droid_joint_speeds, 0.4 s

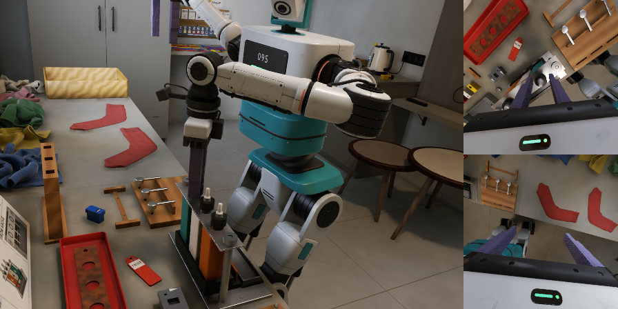R joints 149 56 -108 105 131 -113 52, 330 -282 1194, 0 0 -100, 0 -100 0, 128. L joints 93 49 -86 100 -87 95 -166, 470 237 951, 0 0 -100, -62 -79 0, 44. Torso joints 342. Base. Camera 844 889 1362, -53 -75 -40, -84 53 10

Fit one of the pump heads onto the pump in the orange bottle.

[0.00, 0.00, 0.00, 0.00, 0.00, 0.00, 0.00, 0.00, 0.07, -0.01, 0.04, -0.02, 0.06, 0.08, 0.05, 0.66, 0.000, 0.000, 0.000, 0.000]
